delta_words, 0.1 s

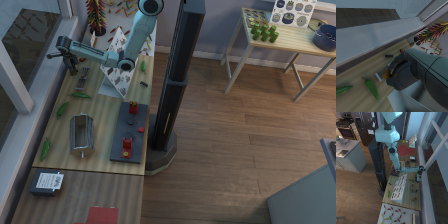R -433 1177 1077, 20 95 -25, -29 30 91, 16, tips 20 40 147, 31 76 149, 8 76 149, -13 52 68. Base. Camera 1352, 12 81 57, 99 -15 0

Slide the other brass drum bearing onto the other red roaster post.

R right 9 down 2 near 63 tipaway 1 ccw 9 close 14t502520494i499490497m499490496r500500500 B500500500
